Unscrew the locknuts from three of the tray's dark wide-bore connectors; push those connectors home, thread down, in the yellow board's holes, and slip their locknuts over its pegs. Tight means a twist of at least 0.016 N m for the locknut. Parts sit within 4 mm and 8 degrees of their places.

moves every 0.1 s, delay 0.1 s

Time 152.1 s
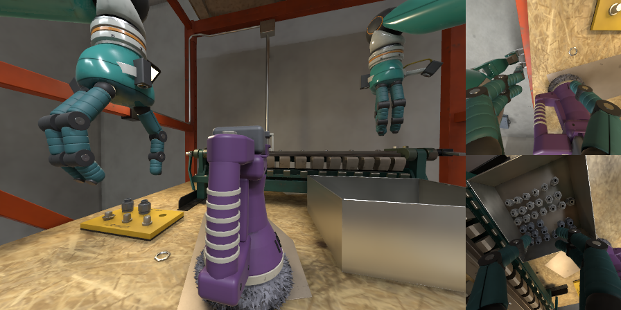C501 R588485343500600500445500416038t500472646i512527647m488527647e598453273 L466507302506600496527502596072t500551646i512462640m488460643e395461274

L504540544503489504500t500491492i500503496m500509493
L503538538502491503500t500491489i500502499m500503498
L503535529502493502500t500488488i500502500m500503500
L502530518502496501500t500490491m500501500
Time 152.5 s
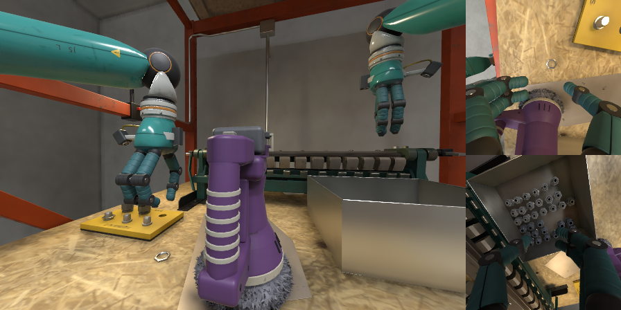C501 R588485343500600500445500416038t500472646i512527647m488527647e597453273 L467522319501600498513501599052t500540640i512471631m488471631e405469281

L501523509502498500500t500495499m500502499
L501515504501499500500t500506505m500501500
L501509501t500502500
Lt500498497
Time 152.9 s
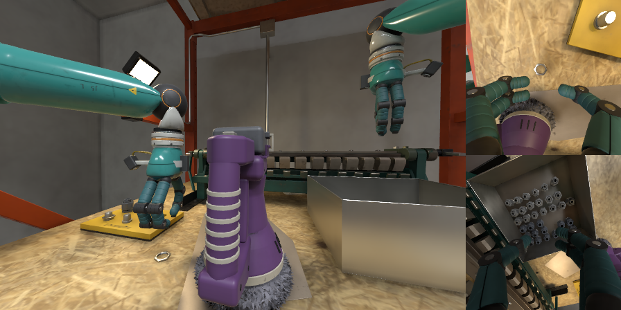C501 R588485343500600500445500416038t500472646i512527647m488527647e597453273 L468534327500600500507500600040t500530631i512473631m488473631e408475283

L500501500t500495495
hold
Lt500497499
Lt500498500
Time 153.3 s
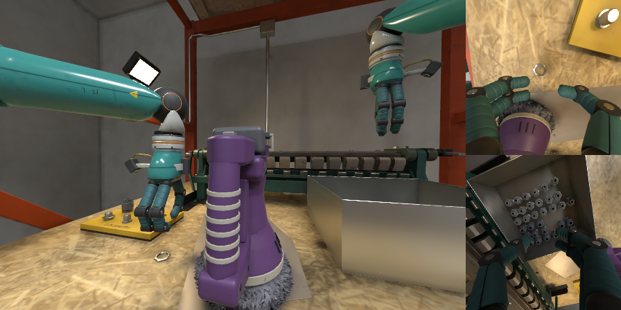C501 R588485343500600500445500416038t500472646i512527647m488527647e597453273 L468536327500600500507500600038t500529629i512473631m488473631e408475283

hold
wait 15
L500502500500502500500
L500503499500505500500
L499505499500509500500
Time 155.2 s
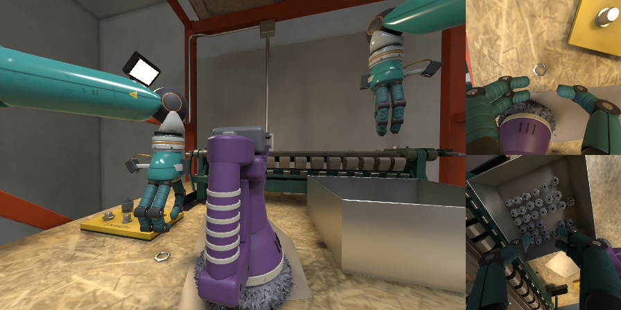C501 R588485343500600500445500416038t500472646i512527647m488527647e597453273 L468536327500600500509500600038t500528630i512473631m488473631e408475283

L498506499500512500500
L498508498500515500500
L499509498500518500500
L499510498499519500500
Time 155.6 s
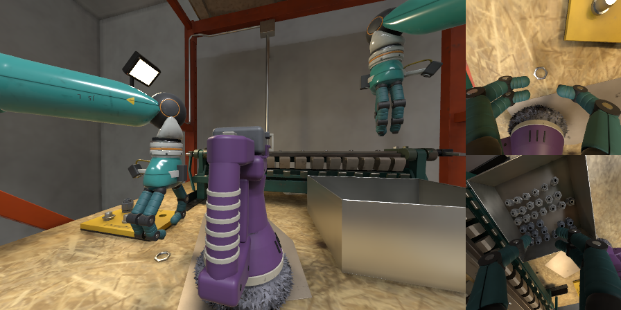C501 R588485343500600500445500416038t500472646i512527647m488527647e597453273 L468539326500600500529500596038t500528630i512473631m488473631e407477282

L499511498499517500500
L499512498500513500500
L499512498500510500500
L499511499500506500500
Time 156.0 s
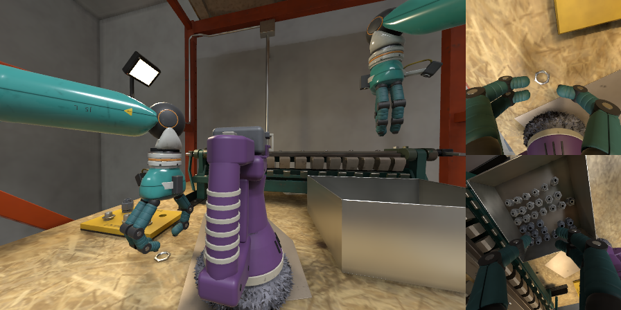C501 R588485343500600500445500416038t500472646i512527647m488527647e597453273 L467544325500600500551500586038t500528630i512473631m488473631e407479282

L500511500500503500500
L500508500
L500505500
hold
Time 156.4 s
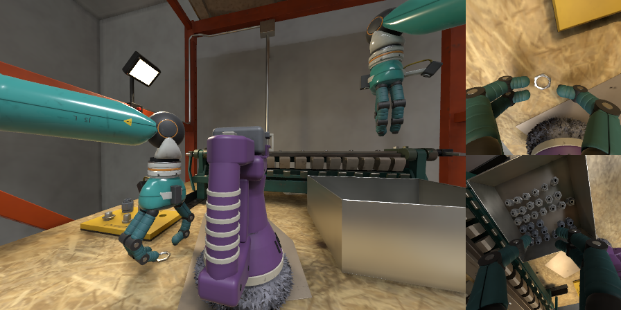C501 R588485343500600500445500416038t500472646i512527647m488527647e597453273 L467548325500600500554500584038t500528630i512473631m488473631e407482282

L500501500
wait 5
L500501500
L499503501
L499504501
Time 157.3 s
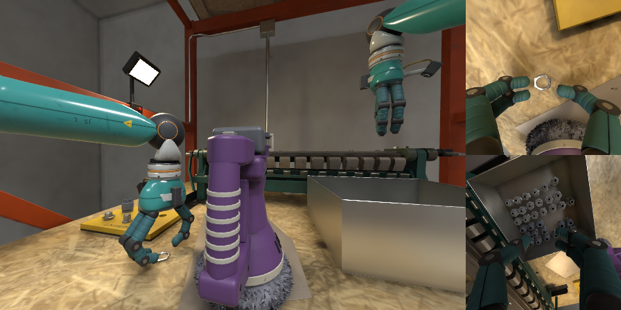C501 R588485343500600500445500416038t500472646i512527647m488527647e597453273 L467549325500600500554500584038t500528630i512473631m488473631e407482282

L500504500
L500504500
L500504500
L500503500
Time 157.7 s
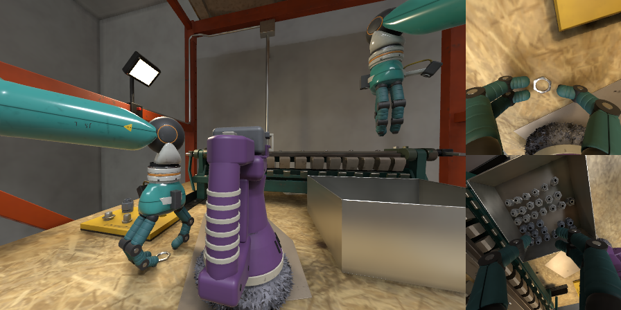C501 R588485343500600500445500416038t500472646i512527647m488527647e597453273 L467551325500600500554500584038t500528630i512473631m488473631e407483282

L500503500
L500504500
L500500500
hold
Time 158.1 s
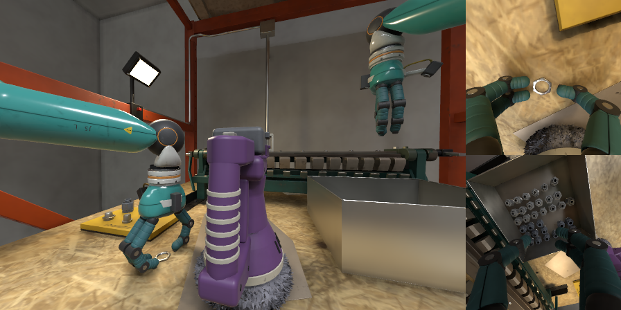C501 R588485343500600500445500416038t500472646i512527647m488527647e597453273 L467552326500600500554500584037t500528629i512473631m488473630e407484282

Lm500499500
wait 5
L500501500
L500502500
hold
L500502500
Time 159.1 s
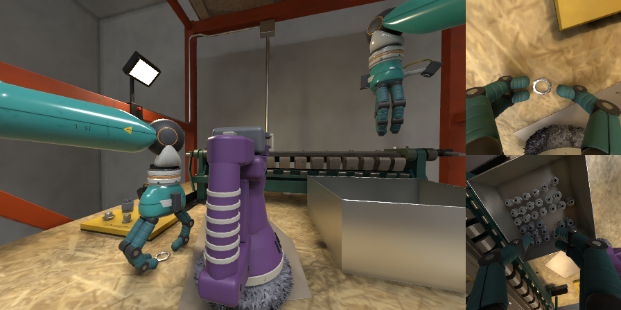C501 R589485343500600500445500416038t500472646i512527647m488527647e597453273 L467552325500600500554500584037t500528629i512473631m488473630e407484282

Lt500501500
Lm500501500
hold
Lt500497500i500503500m500503500
Lt500495500i500505500m500505500
hold
Li500505500m500504500
Li500505500m500504500
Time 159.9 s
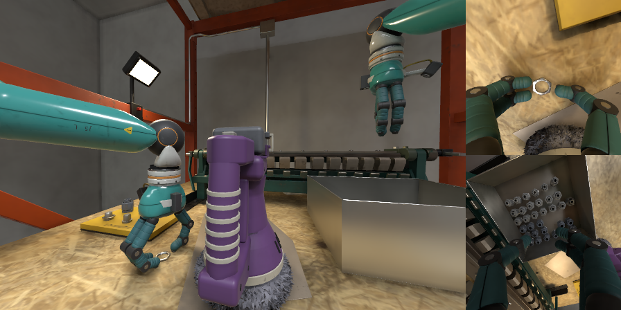C501 R588485343500600500445500416038t500472646i512527647m488527647e597453273 L467552326500600500554500584030t500524629i512477630m488476630e407484282

Lt500498501m500504501
Lt500498501i500505501m500504501
Lt500497500i500505500m500504500
Lt500496500i500505500m500505500
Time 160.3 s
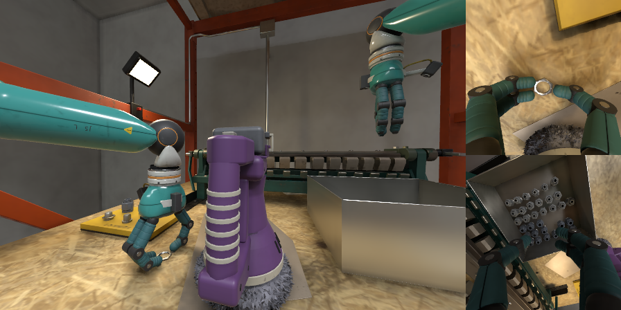C501 R588485343500600500445500416038t500472646i512527647m488527647e597453273 L467552326500600500554500584024t500522629i512482630m488481630e407484282

Lt500496500i500505500m500505500
L499501500t500501500i500501500m500505500
Lt500499499i500502499m500501499
Lt500497498i500503498m500502498
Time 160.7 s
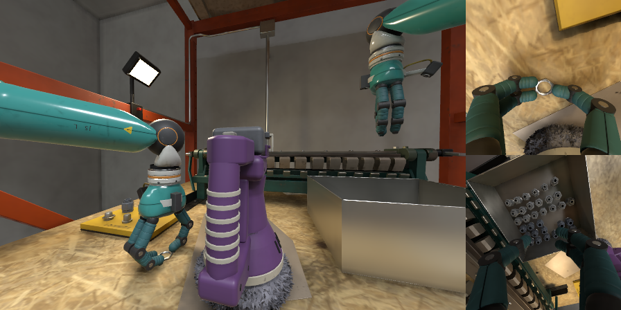C501 R589485343500600500445500416038t500472646i512527647m488527647e597453273 L467552326500600500554500584020t500521630i512484631m488484631e407484282

Lm500501499
Lt500495499i500503499m500502499
hold
Li500504499
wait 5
L500499500
L500497500
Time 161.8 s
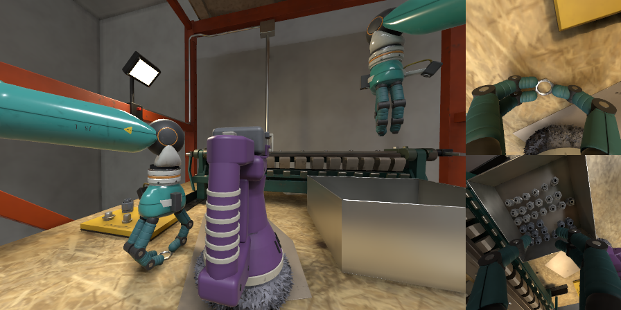C501 R589485343500600500445500416038t500472646i512527647m488527647e597453273 L467552326500600500554500584020t500521629i512484631m488484631e407484282

L500495500t500497498
L500492500i500504498
L500490500
L500487500t500497499
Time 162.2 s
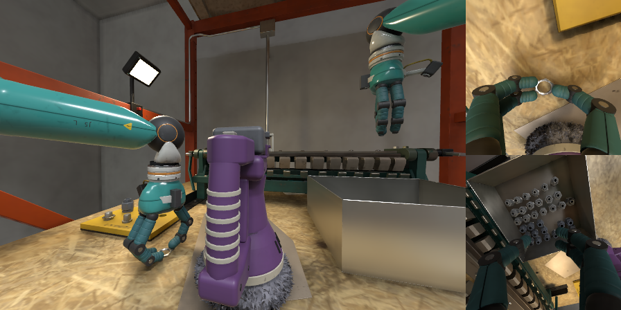C501 R588485343500600500445500416038t500472646i512527647m488527647e597453273 L467549326500600500554500584019t500521630i512484631m488484630e407482282

L500483500
L500478500
L500477500
L501477500
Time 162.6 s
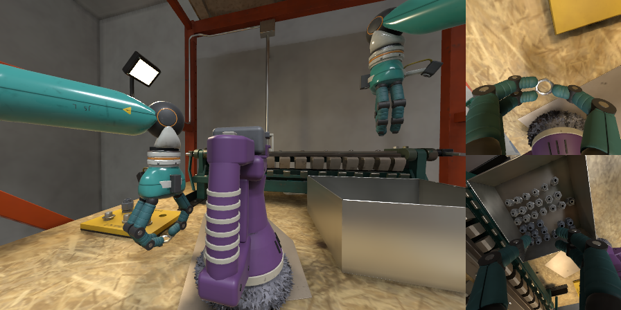C501 R588485343500600500445500416038t500472646i512527647m488527647e597453273 L467543325500600500554500584019t500521630i512484631m488484630e406479282

L500481500
L500487500
L500493500
hold
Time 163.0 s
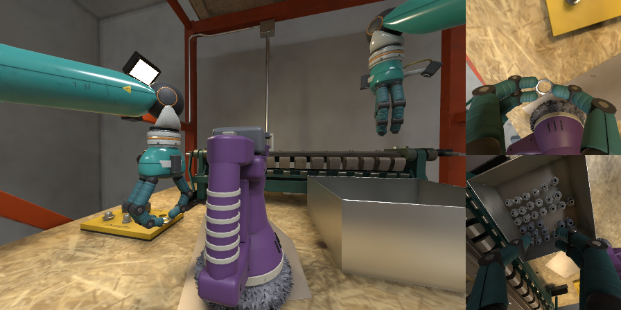C501 R589485343500600500445500416038t500472646i512527647m488527647e597453273 L467534325500600500554500584019t500521630i512484631m488484630e406475282

hold
hold
hold
R497504499 L495500504500503500500
R493508497 L489498509501506500500
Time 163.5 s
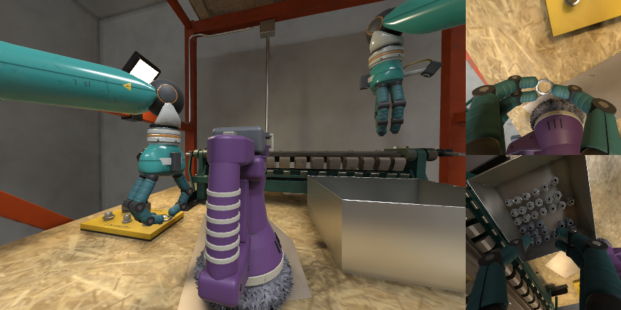C501 R588485343500600500445500416038t500472646i512527647m488527647e597453273 L467533326500600500555500584019t500521630i512484631m488484630e406474282

R488514495 L480497516501510500500
R483520494 L473496522501514500500
R479525493500499500500 L466495528501517500500
R477526492 L461495532501520500500
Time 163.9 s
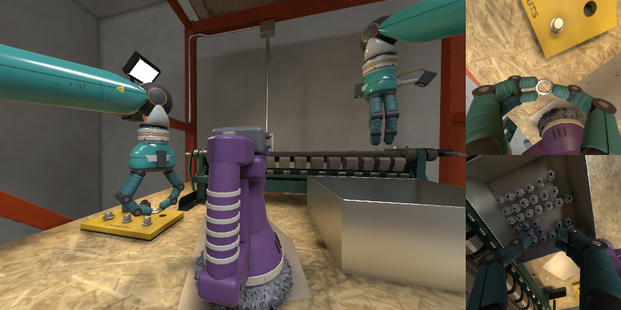C501 R582493341501600500445500416038t500472646i512527647m488527647e601456272 L457531334500600502569499573019t500521630i512484631m488484630e404474281

R478525493 L458497534502522501500
R480524493500499501500 L459499533502522501500t500496498m500501500
R482521494 L464503529502519501500
R484518495 L470507525502516501500m500502500
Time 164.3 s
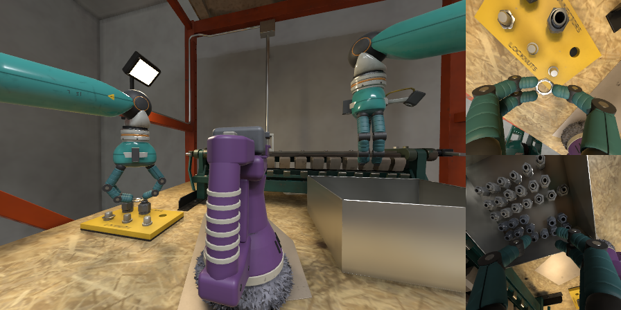C501 R573504337500600500446500416038t500472646i512527647m488527647e604462271 L439531349501600504588497548019t500521630i512484631m488484630e403474280

R487514496 L478511519502512501500i500504498
R491511496e501501500 L486514512501508501500m500502499
R494507497 L493514506501504501500m500501499
R497504499 L498513502t500497498
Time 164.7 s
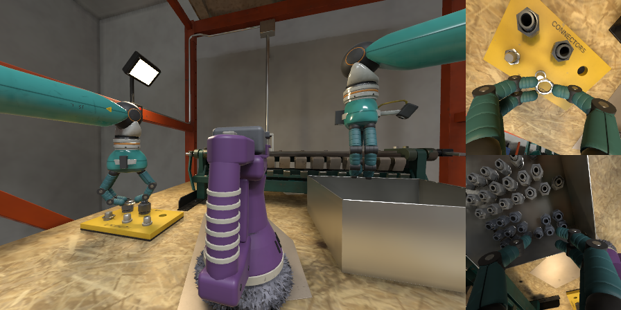C501 R568510335500600500447500415038t500472646i512527647m488527647e605464271 L431536356501600506594498533019t500521630i512484631m488485631e406477282

L500508500
L500504500
L500501500i500503499
R500500500
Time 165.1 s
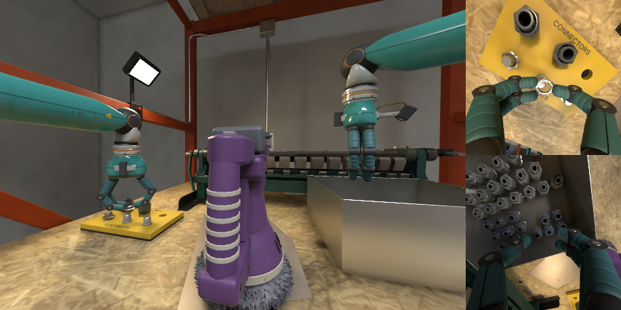C501 R567510335500600500447500416038t500472646i512527647m488527647e605464271 L430539356500600507594498533019t500521630i512484631m488484631e406479282

hold
hold
hold
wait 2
L499502499
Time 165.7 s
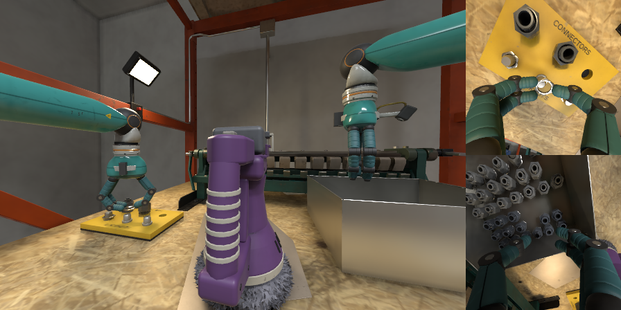C501 R567510335500600500447500415038t500472646i512527647m488527647e605464271 L430539356500600507594498533019t500521630i512484631m488484631e406479282

L498504497
L498504497
L498504497
L499503498499501500500
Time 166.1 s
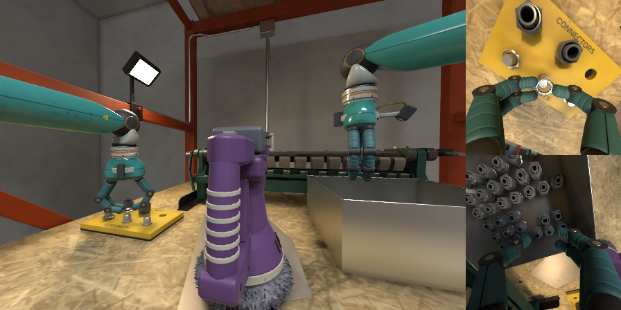C501 R567510335500600500447500415038t500472646i512527647m488527647e605464271 L430540355500600507594497533019t500521629i512484631m488484631e404479281

hold
L501499500500500500500
hold
L500500500
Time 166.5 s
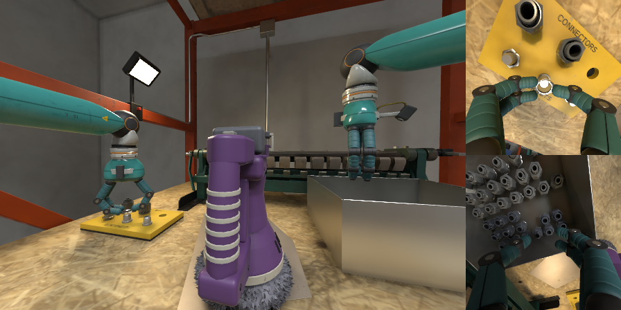C501 R567510335500600500447500415038t500472646i512527647m488527647e605464271 L430541355500600506595498532019t500521629i512484631m488484631e404480281

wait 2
L500501501
L500503501
L500505500
L500506500
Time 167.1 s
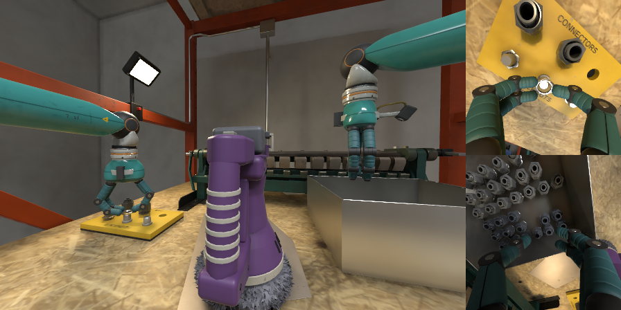C501 R567510335500600500447500415038t500472646i512527647m488527647e605464271 L429542355500600506595498532019t500521629i512484631m488484631e404480281

L500505500
L500505500
L500505500
L500506500
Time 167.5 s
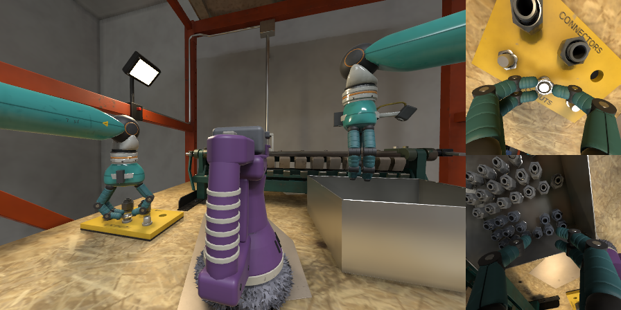C501 R567510335500600500447500415038t500472646i512527647m488527647e605464271 L429544355500600506595498532019t500521629i512484631m488484631e404481281

L500506500
L500505500
L500504500
L500504500
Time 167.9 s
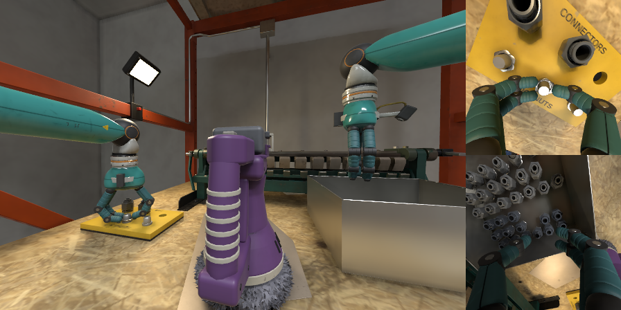C501 R567510335500600500447500415038t500472646i512527647m488527647e605464271 L430546355500600506595498532019t500521629i512484631m488484630e404482281

L500500500i500504498
hold
hold
hold
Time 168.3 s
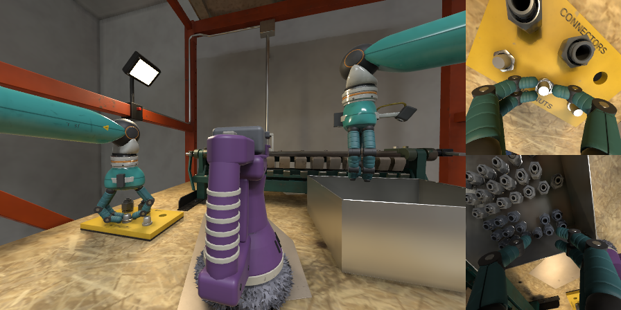C501 R567510335500600500447500415038t500472646i512527647m488527647e605464271 L430546355500600506595498532019t500521629i512484631m488484630e405482281

hold
hold
R500500500500507500500 Lt500498499i500503499
R500501500500515500500 Lt500499500i500501500m500501500
R500501500500526500500 Lt500501500i500499500m500499500
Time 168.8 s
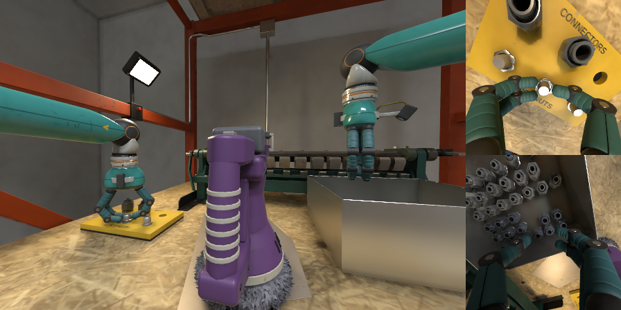C501 R567510335500600500440500420038t500472646i512527647m488527647e605464271 L430546355500600506595498532019t500521629i512484631m488484630e405482281

R500502499500536500500 Lt500503500i500497500m500497500
R500502499500546500500 Lt500504500i500496500m500495500
R500503500500553500500e500496499 Lt500506500i500492500m500492500
R500503500500556500500 L500499500t500504500i500492500m500492500
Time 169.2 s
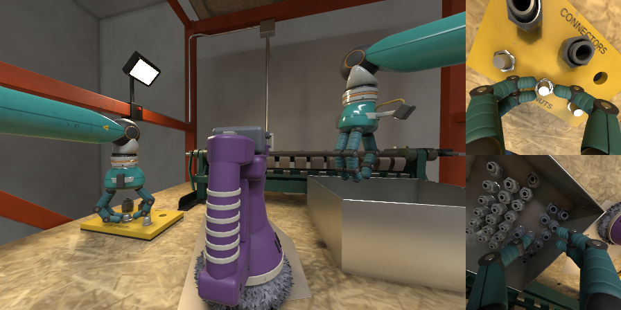C501 R567511335500600500405500468038t500472646i512527647m488527647e605465271 L430546355500600506595498532025t500524629i512481631m488481630e405482281

R500502499500556500500 L500497500
R500503499500556500500 L500492500
R500503499500556500500e501497499 L500485500
R500503499500556501500 L500478500
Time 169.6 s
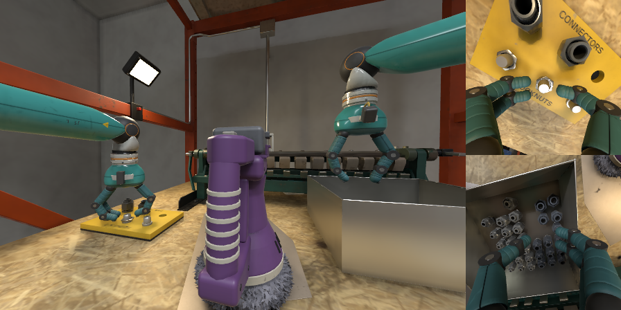C501 R567512335501600500413500550038t500472646i512527647m488527647e605464271 L430543355500600506595498532035t500527629i512475631m488475631e404481281

R499502499500557501500 L500473500t500499500
R499502499500556500500 L500473500
R500503499500555500500e500496499 L500477500
R500503499500556500500 L500483500
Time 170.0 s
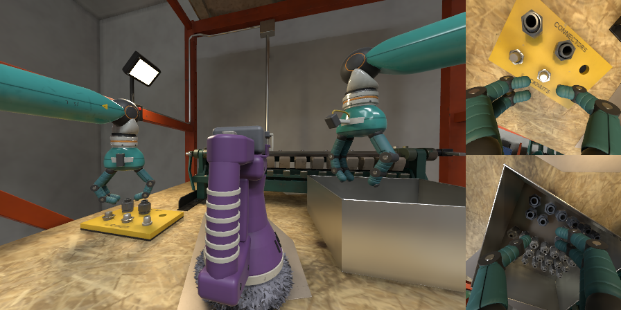C501 R567513334500600500481500598038t500472646i512527647m488527647e606463271 L429532355500600507595498532035t500527629i512474631m488474631e404476281

R500502500500556500500 L500489500
R500505500500555500500e500498500 L500495500
R500506500500552500500e501497498
R500512499500544500500
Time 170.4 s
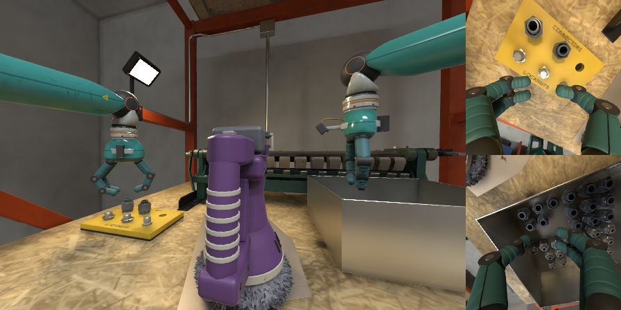C501 R567515334500600500560500580038t500472646i512527647m488527647e606462270 L430528355500600506595498532035t500526629i512474631m488474631e404473281

R499519499500534500500
R500528499500522500500
R500531500500512500500
R500527500500505501500
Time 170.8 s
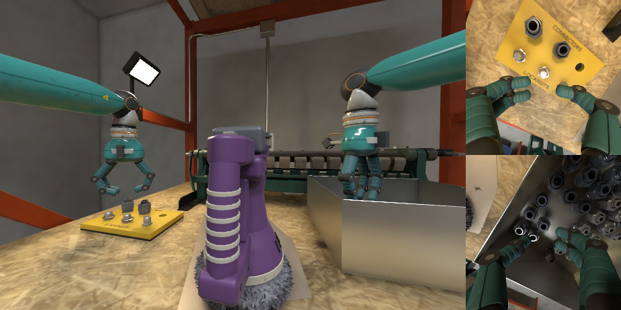C501 R567525334500600500589500546038t500472646i512527647m488527647e607464270 L430528355500600506595498532035t500526629i512474631m488474631e405474281

R500522500
R500513500
R499506500
hold
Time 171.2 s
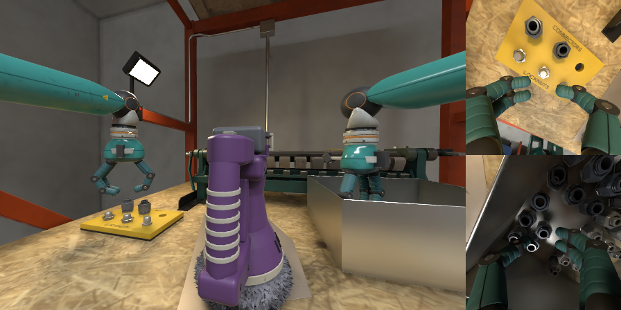C501 R567533334500600500590500543038t500472646i512527647m488527647e607469271 L430528355500600506595498532035t500526629i512474631m488474631e405473281

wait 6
Lt500502502i500498501m500498502
Lt500510510i500488510m500488511
Lt500527517i500471517m500470517
Lt500539515i500463515m500463515
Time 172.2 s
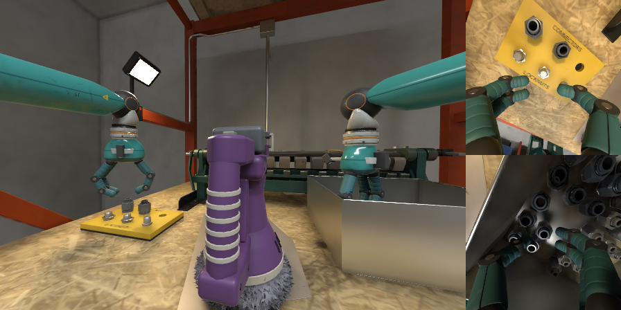C501 R567533334500600500590500543038t500472646i512527647m488527647e607469271 L430528355500600506595498532046t500532635i512468637m488468637e405474281

Lt500536508i500467507m500468507
hold
Lt500512498i500488498m500488498
hold
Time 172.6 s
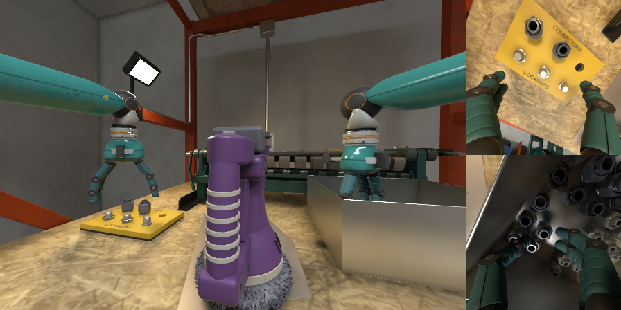C501 R567533334500600500590500543038t500472646i512527647m488527647e607469271 L430528355500600506595498532120t500570647i512432648m488432648e405474281

Lm500496499
L500497500t500492500i500508500m500508500
L500493500t500488500i500512500m500512500
L500492500i500512500m500511500
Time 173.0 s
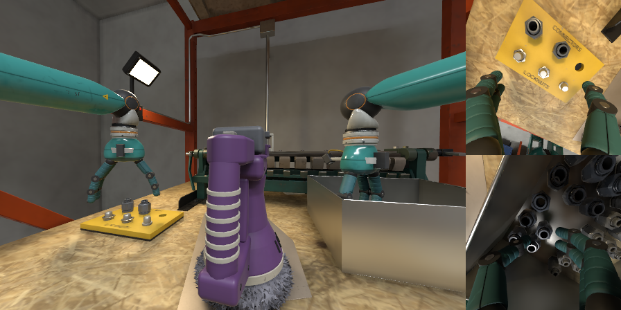C501 R567533334500600500590500543038t500472646i512527647m488527647e607469271 L430527355500600506595498532122t500570646i512431647m488431647e405473281

Lt500491499i500510499m500510499
Lt500494499i500511499m500510499
Lt500494500i500511500m500511500
Lt500494500i500512500m500512500
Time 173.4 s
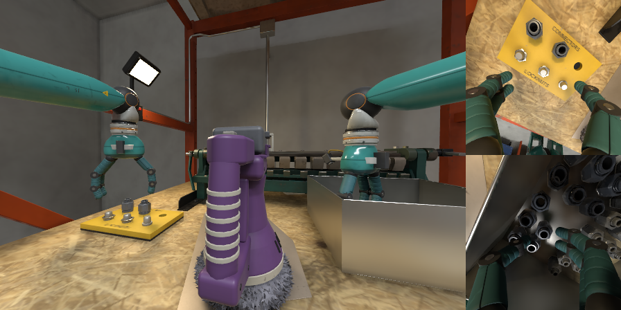C501 R567533334500600500590500543038t500472646i512527647m488527647e607469271 L430526355500600506595498532096t500559646i512445646m488445646e405472281

Lt500493500i500513500m500512500
Lt500492500i500512500m500512500
Lt500492500i500512500m500512500
Lt500492500i500512500m500512500
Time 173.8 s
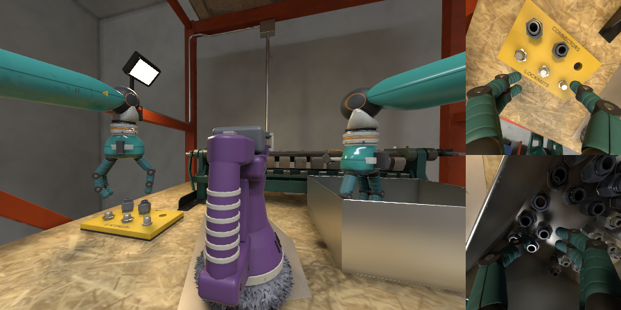C501 R567533334500600500590500543038t500472646i512527647m488527647e607469271 L430526355500600506595498532075t500551646i512459646m488458647e405472281

Lt500491500i500512500m500512500
Lt500491500i500511500m500511500
Lt500491500i500505500m500505500
Lt500488500i500504500m500505500
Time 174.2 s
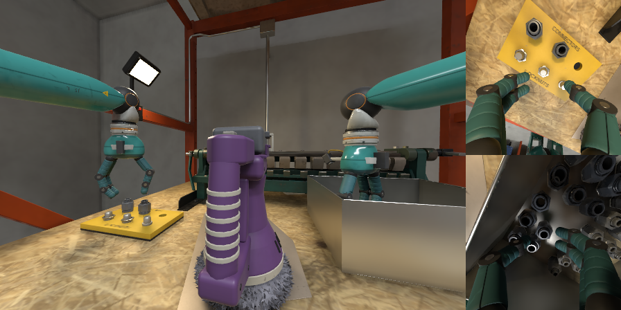C501 R567533334500600500590500543038t500472646i512527647m488527647e607469271 L430526355500600506595498532052t500541646i512472646m488471647e405472281

Lt500488500
Lt500499500
Lt500497499i500505499m500505499
Lt500498500i500501500m500501500
R500502500500500499500 Lt500493499i500502500m500503500
